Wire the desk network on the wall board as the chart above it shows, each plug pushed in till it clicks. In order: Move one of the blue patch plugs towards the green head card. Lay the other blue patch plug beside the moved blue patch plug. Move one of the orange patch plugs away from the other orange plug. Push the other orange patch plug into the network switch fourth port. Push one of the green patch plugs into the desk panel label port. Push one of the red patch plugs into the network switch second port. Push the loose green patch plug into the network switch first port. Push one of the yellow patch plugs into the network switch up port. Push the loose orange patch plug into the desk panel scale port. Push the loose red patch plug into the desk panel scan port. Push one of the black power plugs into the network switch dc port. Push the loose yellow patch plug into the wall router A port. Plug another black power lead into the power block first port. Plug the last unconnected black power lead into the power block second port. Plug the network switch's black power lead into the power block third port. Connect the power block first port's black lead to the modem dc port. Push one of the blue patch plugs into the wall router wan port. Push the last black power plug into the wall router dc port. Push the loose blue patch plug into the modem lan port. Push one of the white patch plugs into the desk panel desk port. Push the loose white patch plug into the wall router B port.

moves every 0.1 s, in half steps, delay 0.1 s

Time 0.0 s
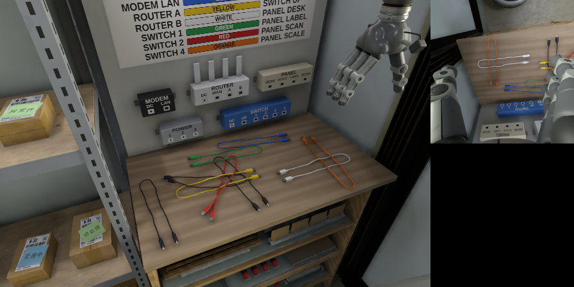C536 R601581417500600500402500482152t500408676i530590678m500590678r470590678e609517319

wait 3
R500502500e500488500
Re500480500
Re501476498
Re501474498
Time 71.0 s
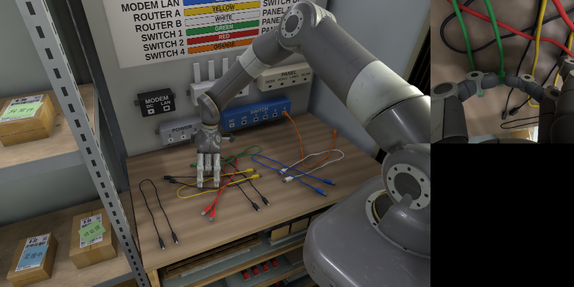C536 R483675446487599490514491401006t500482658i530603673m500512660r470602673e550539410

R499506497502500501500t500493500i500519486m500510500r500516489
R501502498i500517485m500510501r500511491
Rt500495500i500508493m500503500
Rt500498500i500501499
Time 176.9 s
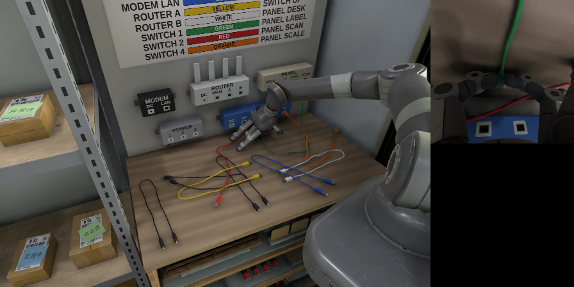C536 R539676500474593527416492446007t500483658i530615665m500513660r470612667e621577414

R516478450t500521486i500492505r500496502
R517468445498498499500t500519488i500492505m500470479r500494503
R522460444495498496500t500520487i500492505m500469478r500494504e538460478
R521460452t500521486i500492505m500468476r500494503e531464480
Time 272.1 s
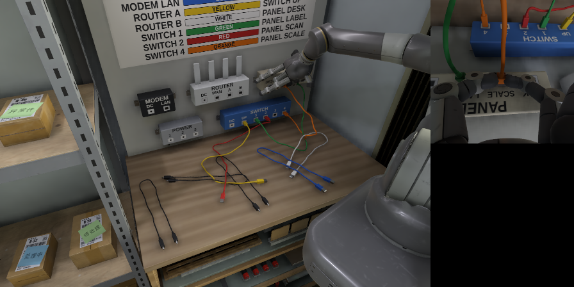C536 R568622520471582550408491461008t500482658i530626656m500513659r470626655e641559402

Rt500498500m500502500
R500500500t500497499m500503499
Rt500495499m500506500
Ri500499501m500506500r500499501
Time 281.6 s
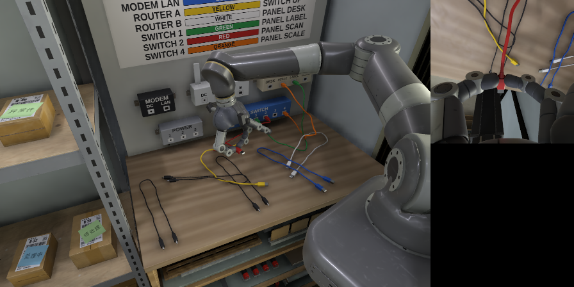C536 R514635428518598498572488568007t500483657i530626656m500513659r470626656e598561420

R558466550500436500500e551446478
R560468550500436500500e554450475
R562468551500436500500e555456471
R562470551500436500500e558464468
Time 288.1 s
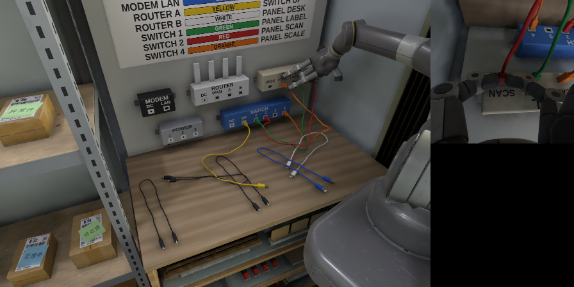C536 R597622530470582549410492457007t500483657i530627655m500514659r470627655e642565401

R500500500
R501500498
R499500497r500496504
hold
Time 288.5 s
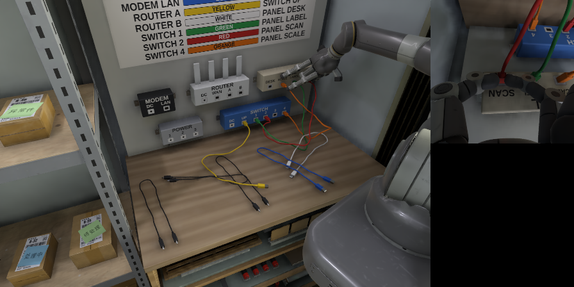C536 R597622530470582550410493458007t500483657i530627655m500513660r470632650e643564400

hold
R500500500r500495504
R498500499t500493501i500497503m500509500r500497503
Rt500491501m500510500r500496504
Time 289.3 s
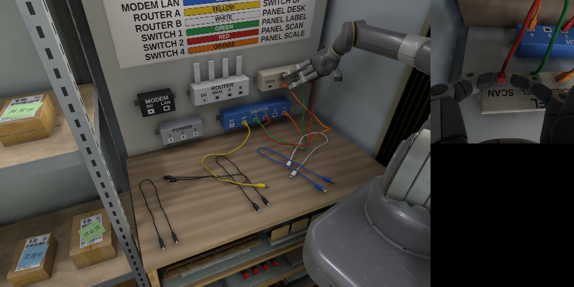C536 R597622529470581550409492458025t500475658i530624657m500524660r470626656e644564400

Rt500502500m500497500r500496503
R501500503r500495504
R504498501r500493505
R504494499r500493505
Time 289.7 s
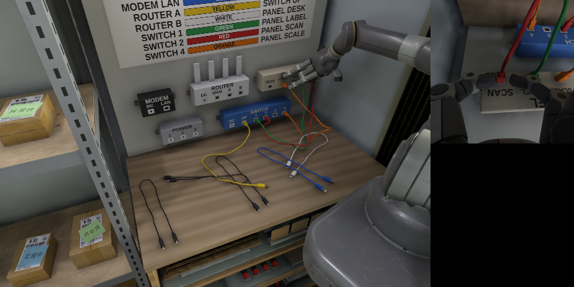C536 R597621529470581550410492458022t500476658i530624657m500521660r470623658e644564400

R507486490r500501498
R512472474i500500501r500504495e524484476
R516462457498504499500i500501500r500508492
R517456438498506499500i500501499
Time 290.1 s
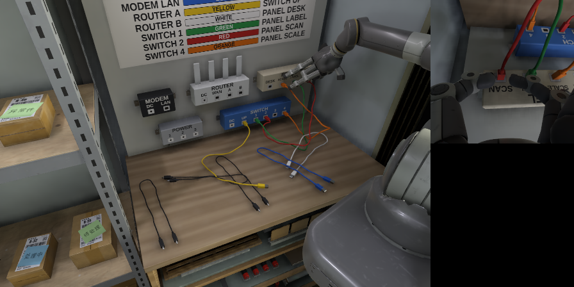C536 R599618526470581550409492458021t500476658i530624658m500521660r470616664e647562397

R504464426498512499500
R483480421496520499500e535458448
R461498423494528498500i500505496e520464464
R445514428492536498500i500505496r500506495e503466482
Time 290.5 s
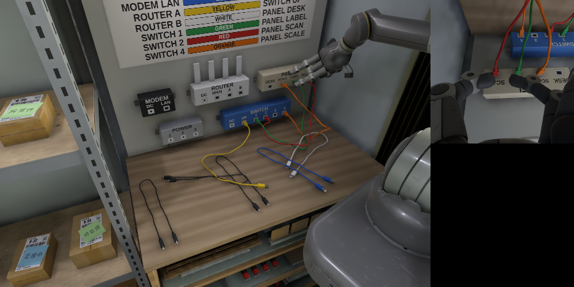C536 R599611511476582552406493468021t500477658i530620661m500521660r470619662e656553385

R435522432492540498500e487462500
R430524430492542500500i500502498r500504497e473456513
R425528424492544500500r500503497e461456524
R423530424492546500500e451460535
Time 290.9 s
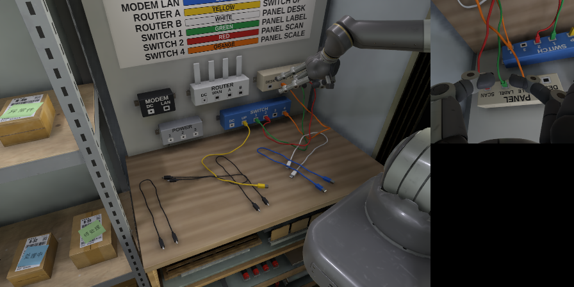C536 R586615495493585553400493498021t500477658i530624657m500521660r470623658e654544384

R421528423491548501500e440466544
R422530421489548501500e432474550
R420530421489548501500e426482555
R420530421491548503500e422490555
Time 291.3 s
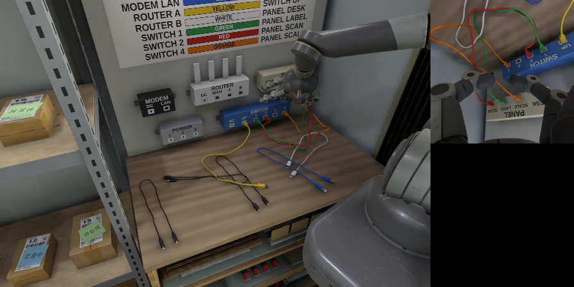C536 R569622477511588547406493534021t500477658i530625657m500521660r470625657e642537392

R420528421492550504500e420498555
R423528419492548504500e419508552
R422530421492548504500e419518550
R422530421492548504500e421526546
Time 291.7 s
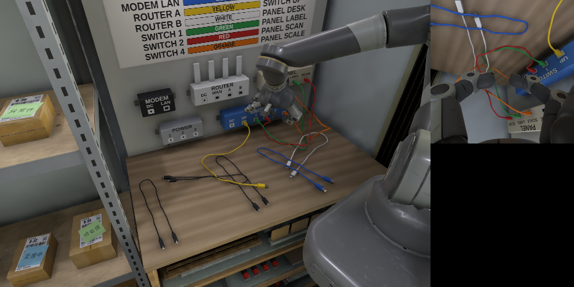C536 R552628459524590536426493567021t500477658i530625657m500521660r470625656e625537404

R422530421492548506500e422532543
R423530419494548506500e427540538
R422528421494548506500e430546535
R422528421496548507500e432552531
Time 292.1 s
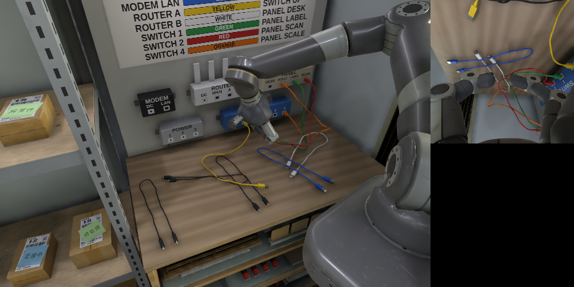C536 R535635441531593521457494590021t500477658i530625657m500521660r470625656e608544414

R422530421496548507500e435556526
R424530420498548508500e441560521
R424528420498546508500e440562517
R424530422500546508500e441570513
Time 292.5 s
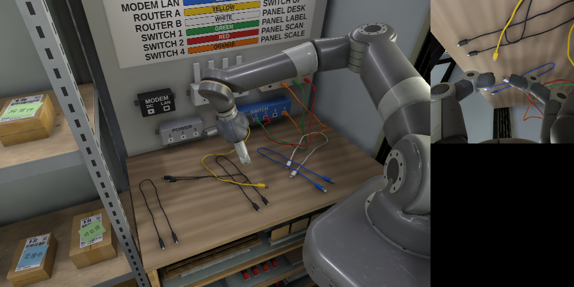C536 R517641423531595507494494600021t500477658i530625657m500521660r470625656e592556420

R424530422500546508500e447572509
R427528425500546508500e450572505
R430526428501544509500e452568500
R434526429501542509500e449564495
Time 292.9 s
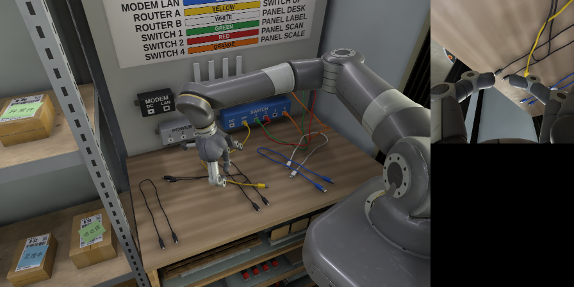C536 R500648405527596497530495595021t500477658i530625657m500521660r470625656e579571422

R434526431502542507500e450568491
R435524434502542507500e450568486
R435524434504540508500e453564483
R435526432504540508500
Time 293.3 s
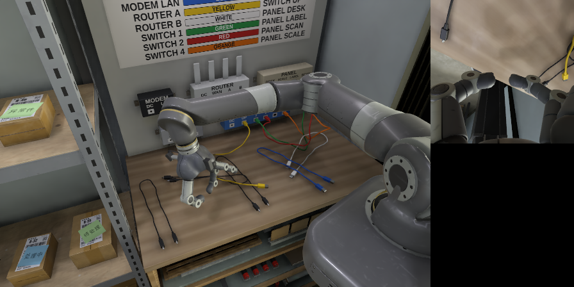C536 R485654389520598491560495580021t500477658i530625657m500521660r470625656e567586420

R435526432504540508500
R440524437505538506500
R448518446503532505500e457542476
R462514461503522505500e469536480
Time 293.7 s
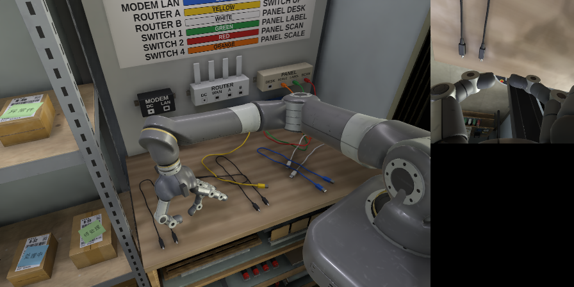C536 R470659374513599489582496558021t500477658i530625657m500521660r470625656e554597415

R476510476503514503500
R489504488501508503500
hold
hold
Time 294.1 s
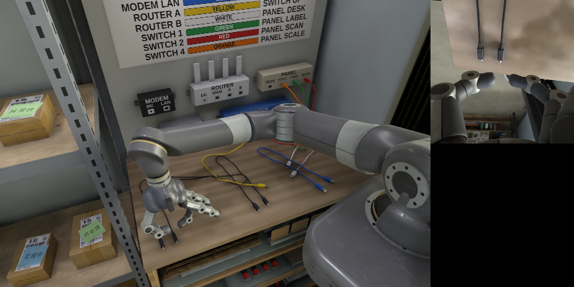C536 R464662368510599490588496547021t500477658i530625657m500521660r470625656e549602411

hold
R496510507501500498500
R493522515501502496500
R489538522502502494500
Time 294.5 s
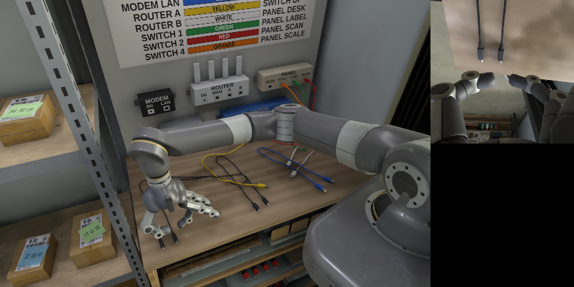C536 R464662369510599490588496547021t500477658i530625657m500521660r470625656e549602411

R486548525504504495500
R488546517503502497500
R495536509501500498500
R499522504
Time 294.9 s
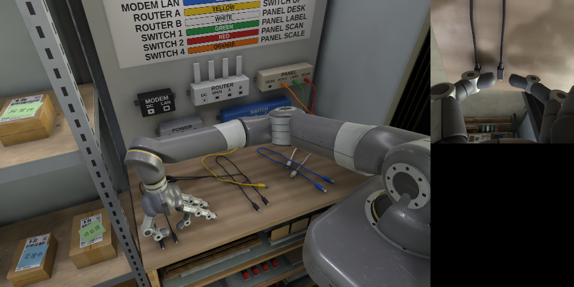C536 R461672373514599491589492545021t500477658i530625657m500521660r470625656e546604409

R502512501
R509506505e511496505
R518506510e517488512
R524504512
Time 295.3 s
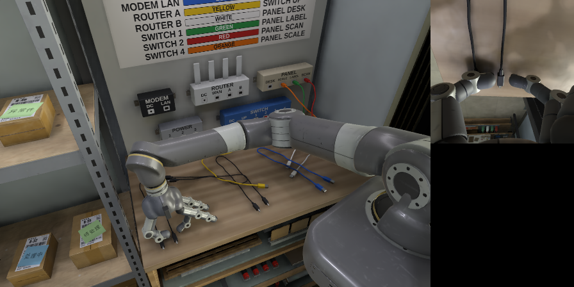C536 R462675374514599491589492545021t500477657i530625657m500521660r470625656e547605410

R526504510t500500501
R524508510
R520508508
R513506506
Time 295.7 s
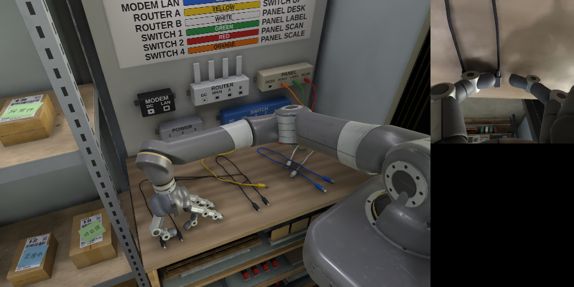C536 R467676376513599491589492545021t500477658i530625657m500521660r470625656e552604412

hold
R496502499
R493502496
R495504496
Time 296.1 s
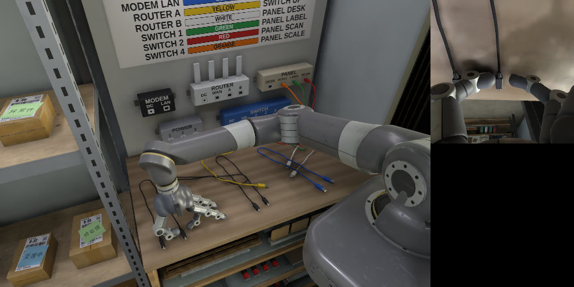C536 R468677377514599491589492545021t500476658i530625657m500521660r470625656e553604412

hold
R500504500
Rt500499500
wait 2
Rt500504501m500495500
hold
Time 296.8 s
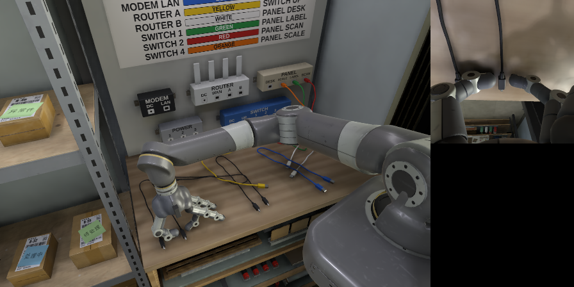C536 R467677376514599491589492545020t500477657i530625657m500521660r470625656e552604412

Rm500495500
Rt500503501m500495500
Rt500503501m500495500
Rt500503500m500498500
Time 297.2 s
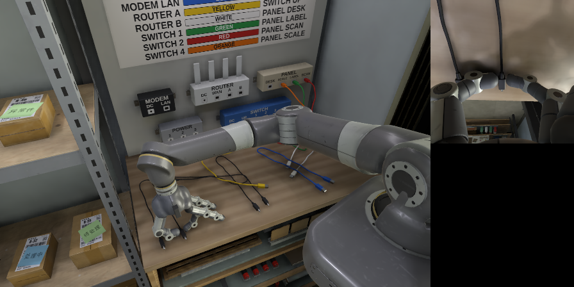C536 R467677376514599491589492545011t500481657i530625657m500516660r470625656e552604412

Rt500502498i500499501m500494496r500498502
Rt500509494i500494505m500482488r500493506
Rt500516489i500493506m500472479r500493506
Rt500518489i500493506m500471479r500492506
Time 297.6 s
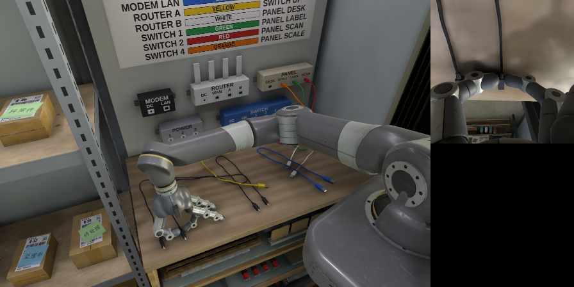C536 R467677376514599491589492545007t500483657i530623658m500513659r470623658e552604412

R500496500t500519489i500492506m500470479r500492506
R500488500i500492506r500492506
R500472500i500492506r500492505
R500452500i500492505r500492505e498480506
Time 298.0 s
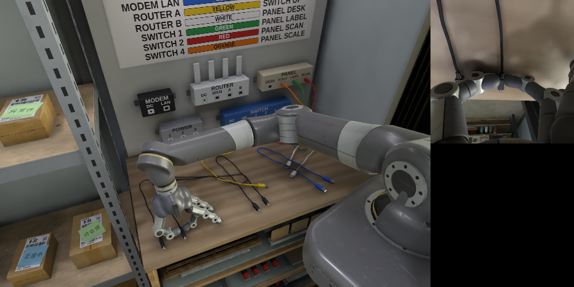C536 R467676376514599491589492545005t500484657i530614666m500512659r470613666e552604412

R500448500i500492505r500492505
R500458500r500492505
R500474500i500494503r500492505
R500490500
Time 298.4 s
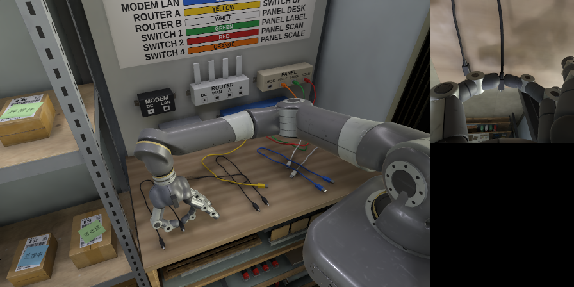C536 R467666377514599491589492545005t500484657i530605672m500512659r470604672e552599413

hold
Ri500496502r500499500
hold
Ri500516490r500516490
Ri500519488r500519488
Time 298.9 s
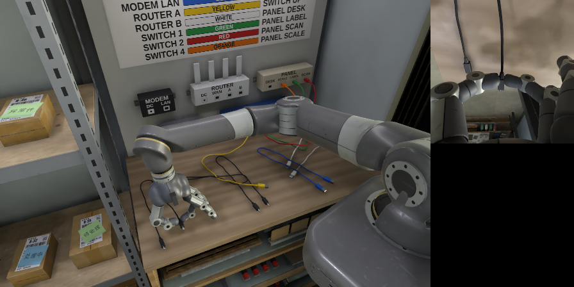C536 R467665377514599491589492545005t500484657i530598675m500512659r470598675e551598414

Ri500519487r500519487
Ri500516487r500517487
Ri500511491
hold
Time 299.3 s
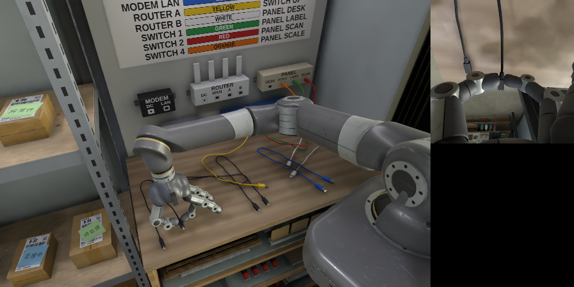C536 R467665377514599491589491545005t500484657i530620661m500512659r470620661e551598414

hold
hold
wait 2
R505496510500492500500
R512490523500482500500
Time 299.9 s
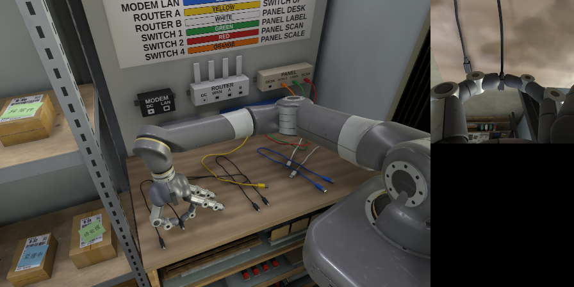C536 R467665377514599491589491545005t500484657i530627655m500512659r470626656e551598414

R520484538499468502500
R528480553499454502500
R534474565498444499500e534448519
R537472570498438499500e536444518
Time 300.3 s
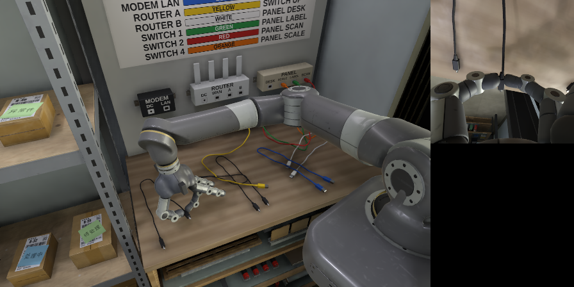C536 R472662385515599494576492565005t500484657i530627655m500512659r470626656e556590417

R538476573498436499500e539440516
R540480573498436499500e542444513
R539484575498436499500
R537490575498436499500
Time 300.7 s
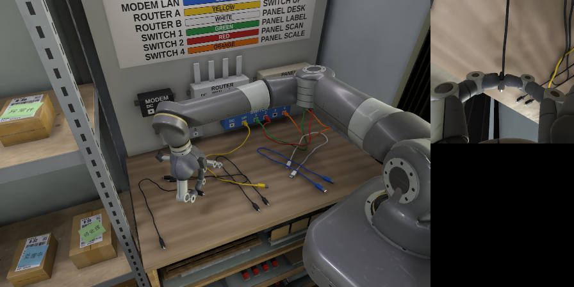C536 R480657401516599501535494593005t500484657i530627655m500512659r470626656e565578420

R538496573499436497500e544466505
R539498571499436497500
R538500573499436497500
R538498573498436499500
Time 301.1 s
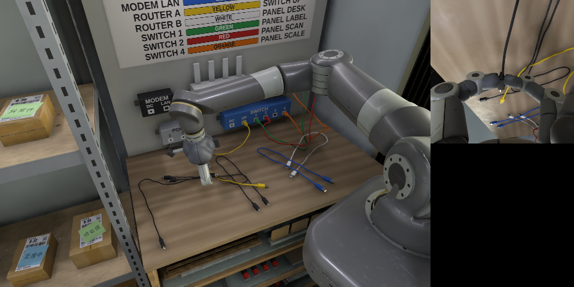C536 R489655418515599507485495599005t500484657i530627655m500512659r470626656e575569422

R539500571498436499500e551476499
R538500573501436498500e547480498
R540500573501436498500e543480497
R538498573501436498500e545480495
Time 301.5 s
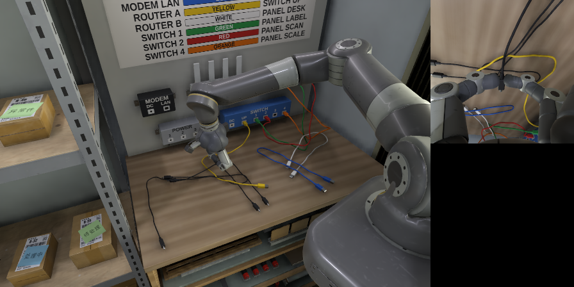C536 R497656434511599513439497579005t500484657i530627655m500512659r470626656e585562421

R538500573501438498500e544486495
R538500573501436498500e546490493
R540500573501436498500e546496493
R541502571501436498500
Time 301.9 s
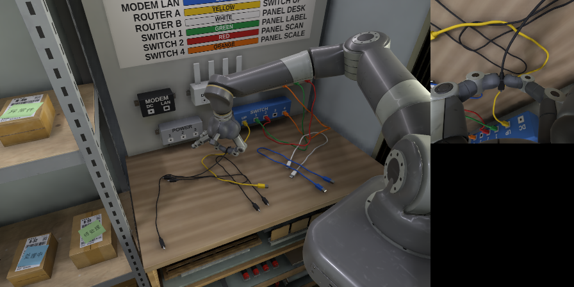C536 R506656451505598517408498540005t500484657i530627655m500512659r470626656e595559420

R539504571501436498500
R538504573503436499500
R534504571502440501500e531510495
R532506571502446501500e524518497
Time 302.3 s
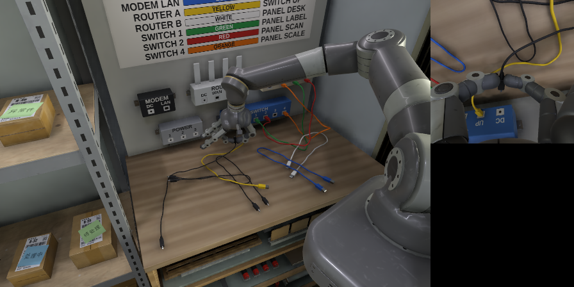C536 R514656467498598518400500491005t500484657i530627655m500512659r470626656e603558419

R519510567503458499500e504520501
R506514563503472499500
R492516554502486501500
R488516546502494501500
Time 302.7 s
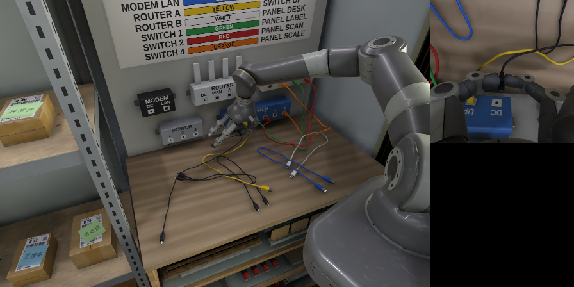C536 R518658482493598517409500459005t500484657i530627655m500512659r470626656e603563419

R488512532
R492506520
R497502510
hold
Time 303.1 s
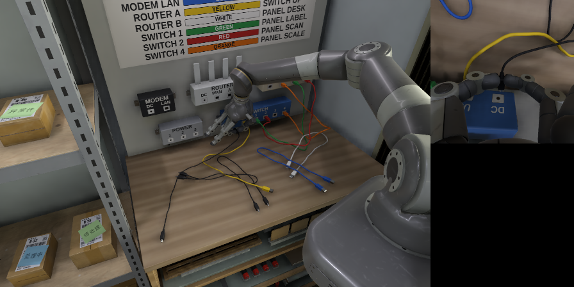C536 R516661490492598517410500456005t500484657i530627655m500512659r470626656e597566421

hold
hold
hold
R498496506500502500500
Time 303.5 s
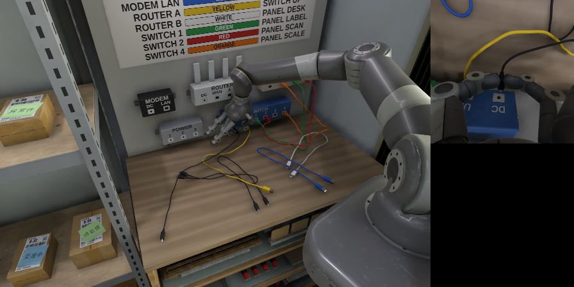C536 R516661490492598517410500456005t500484657i530627655m500512659r470626656e597566421

R496494511
R496494513
R496498511
R496500511
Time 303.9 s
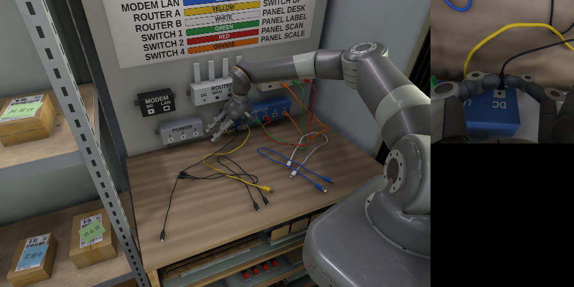C536 R515660493492598517410500457005t500484657i530627655m500512659r470626656e595566421

R497500510
R498500508
R498500508502500501500e500508500
R498498508515500507500e530506497
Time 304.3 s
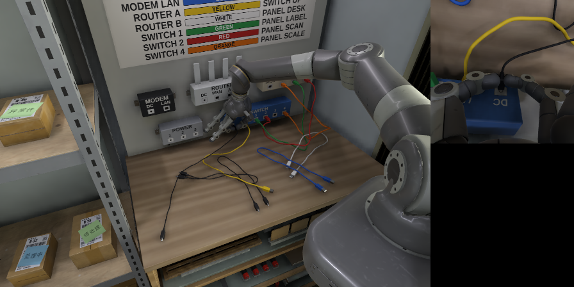C536 R515660494492598517410500457005t500484657i530627655m500512659r470626656e593566421

R498496508527500513500e559504491
R498494506533500516500
R498494506534500517500
R498492506534500517500
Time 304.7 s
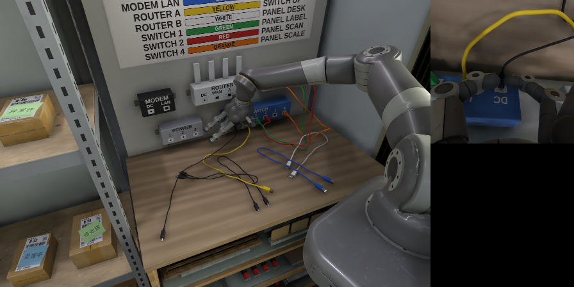C536 R514661495484592536409500458005t500484657i530627655m500513659r470626656e603568420

R498492506533498516500e550512486
R498492508520498510500e530518492
R497494510e507508498
R495494509504500501500
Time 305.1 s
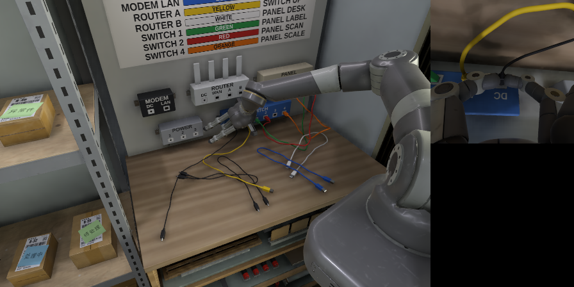C536 R514660496476583551409500458005t500484657i530627655m500513660r470626656e613570417

R495494509
hold
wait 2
R494494513
R492494518
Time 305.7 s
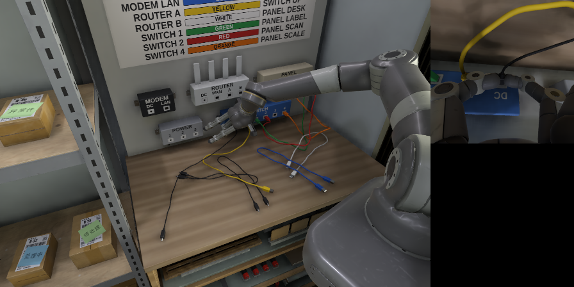C536 R514660496476582552409500458005t500484657i530627655m500513660r470626656e613570417

R492494520
R492496518
hold
hold
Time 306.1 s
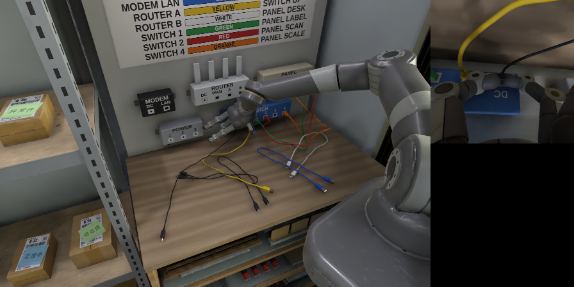C536 R513660497476582552409500458005t500484657i530627655m500513659r470626656e612570417

R498498506
R501498498
hold
R501498498
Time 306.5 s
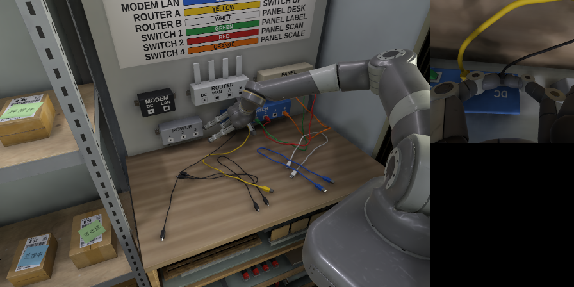C536 R513659497476582552409500458005t500484657i530627655m500513660r470626656e612570417

hold
hold
Rt500510495m500483491
Rt500499500m500499500r500501500
Rt500498500m500501500
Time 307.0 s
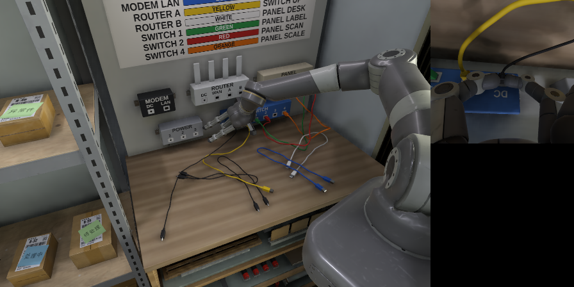C536 R513659497476582552409500458005t500484657i530627655m500513660r470626656e612569417

Rt500497499m500502499
Rt500497499m500503499
Rt500494500m500506499r500500501
Rt500493501i500499501m500506500
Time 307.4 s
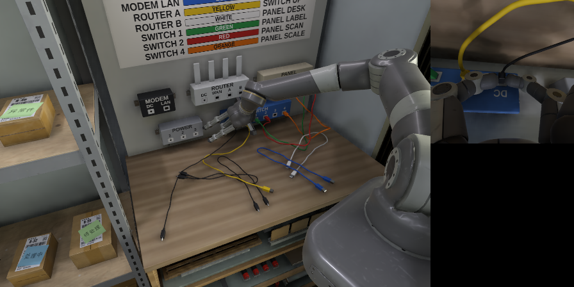C536 R513659497476582552409500458011t500481657i530627655m500515660r470626656e612569417

Rt500493501
Rt500494501m500502500
Rt500495502i500499501
hold
